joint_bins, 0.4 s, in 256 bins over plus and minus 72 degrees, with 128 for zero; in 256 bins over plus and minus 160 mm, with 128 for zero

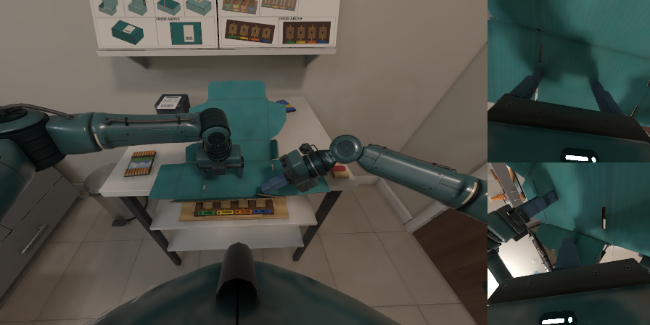R joints 57 53 -69 110 111 -52 36, 406 -71 43, -4 80 -59, 3 -59 -81, 0. L joints 88 24 -97 99 74 -80 78, 481 53 17, 23 0 -97, 2 -100 0, 96. Torso joints 298. Base. Head -1 44. Camera 110 -2 430, 72 -2 -70, -2 -100 0

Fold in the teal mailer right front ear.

131 127 133 117 136 119 120 0 128 128 128 128 128 128 128 223 128 128 128 128 128 128
